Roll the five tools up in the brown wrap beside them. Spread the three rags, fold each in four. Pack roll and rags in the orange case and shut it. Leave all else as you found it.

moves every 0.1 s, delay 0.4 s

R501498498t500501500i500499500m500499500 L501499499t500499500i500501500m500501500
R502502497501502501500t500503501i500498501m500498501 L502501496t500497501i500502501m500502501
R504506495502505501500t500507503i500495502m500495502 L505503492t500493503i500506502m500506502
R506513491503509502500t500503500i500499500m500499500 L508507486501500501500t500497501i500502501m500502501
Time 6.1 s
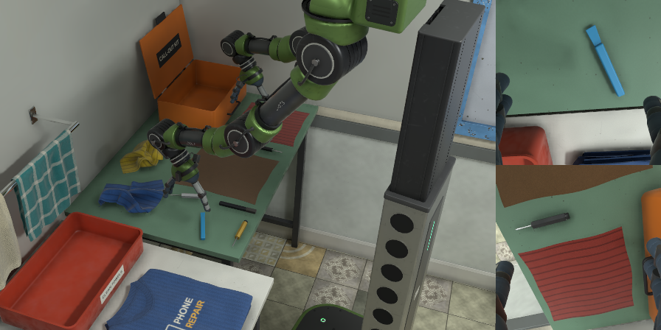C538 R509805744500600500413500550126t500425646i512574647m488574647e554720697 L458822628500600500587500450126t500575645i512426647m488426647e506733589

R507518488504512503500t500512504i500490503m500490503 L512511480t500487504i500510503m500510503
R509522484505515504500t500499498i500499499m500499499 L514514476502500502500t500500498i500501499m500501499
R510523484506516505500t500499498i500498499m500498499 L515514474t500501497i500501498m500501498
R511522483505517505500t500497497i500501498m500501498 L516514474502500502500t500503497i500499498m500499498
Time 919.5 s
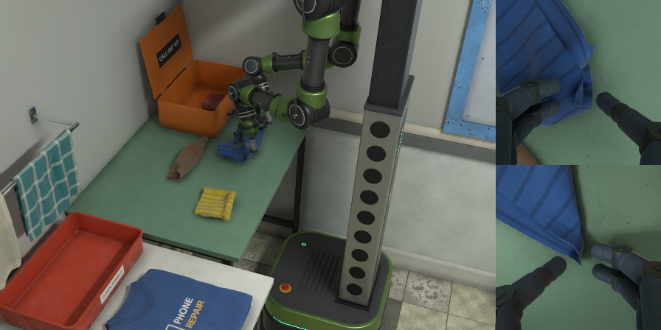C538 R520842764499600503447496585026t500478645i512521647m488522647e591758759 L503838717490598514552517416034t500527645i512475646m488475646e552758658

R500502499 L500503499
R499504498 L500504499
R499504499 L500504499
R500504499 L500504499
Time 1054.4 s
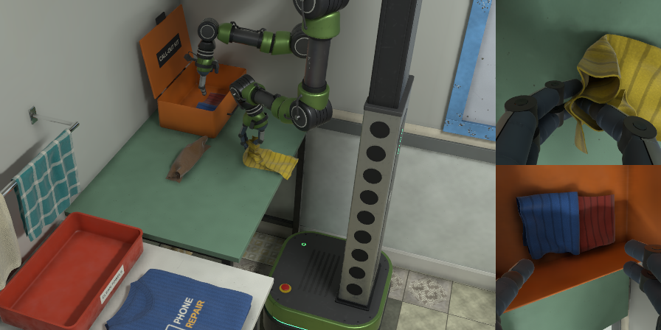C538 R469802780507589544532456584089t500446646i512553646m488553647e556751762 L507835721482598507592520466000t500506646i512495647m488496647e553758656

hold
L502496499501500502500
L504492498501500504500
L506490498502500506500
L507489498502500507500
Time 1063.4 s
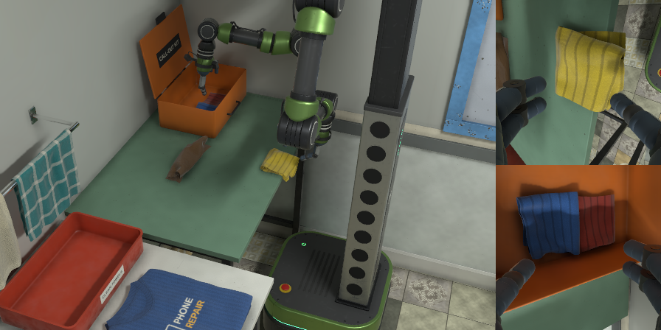C538 R469802780507589544532456584085t500449646i512551646m488551647e556751762 L548828704440577522572564473065t500542646i512459647m488459647e541750619

L480484501499500498500
R502499500 L479486501499500498500
R508497497501498500500 L477488500499500498500
R514496494502496500500 L476491499499500498500
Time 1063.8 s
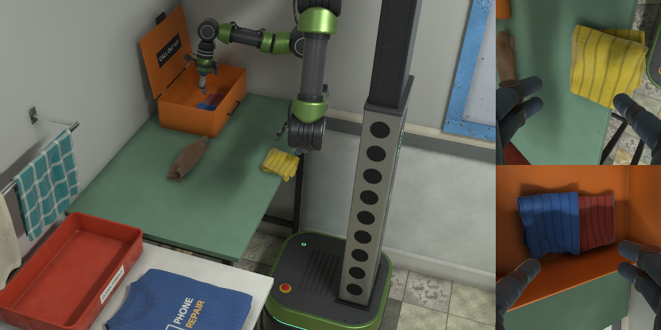C538 R469802780507589544532456584077t500453646i512546646m488547647e556751762 L542822705443579521574561472069t500544646i512457647m488457647e547749615

R520495491502494500500 L475492497499500498500
R522494489502493500500 L473493496499499498500
R523494488502492499500 L471493494499499498500
R523494487503492499500 L469494493499500498500
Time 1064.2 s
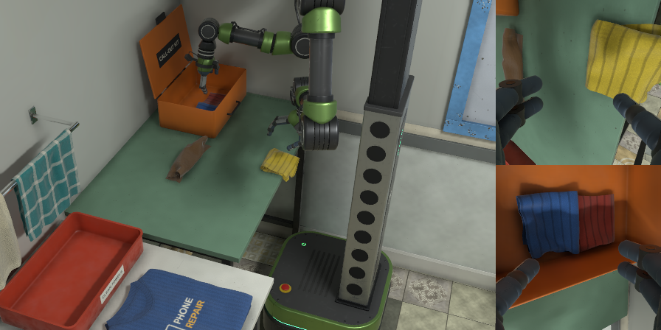C538 R470802780506589545531456584078t500452646i512547646m488547647e557751762 L534817705445581520576558472069t500544646i512457647m488457647e555748614

R523495487503492499500 L468494491499500498500
R524496486503492499500 L468495490499500498500
R524497485502492499500 L468495489499500498500
R525498484502491499500 L468496488499500498500
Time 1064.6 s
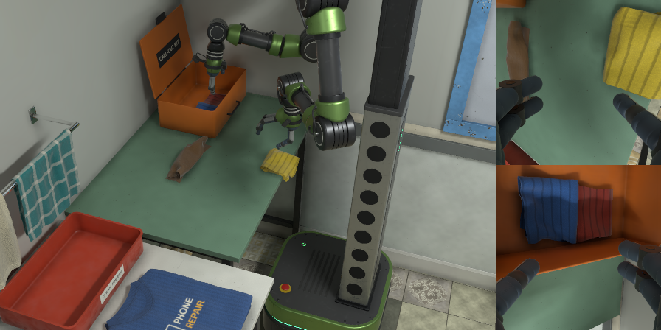C538 R477800776503588547523453585078t500452646i512547646m488547647e564753760 L524815704448583519578555471069t500544646i512457647m488457647e566749616

R525499483503490499500 L469496487499499498500
R525500482503490499500 L470497486499499498500
R524501480503489499500 L471497486499500498500
R524502479502489499500 L472497485498500498500
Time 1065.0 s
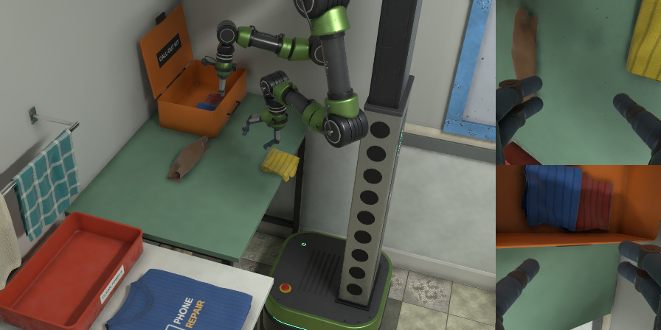C538 R485799770498586550514450586078t500452646i512547646m488547647e572756759 L512813700451585519580552470069t500544646i512457647m488457647e575750624

R525503477502488499500 L473497485
R525503476502488498500 L474498485499500499500
R525504475502487498500 L475498484499500499500
R524504474502487498500 L475498483499500499500
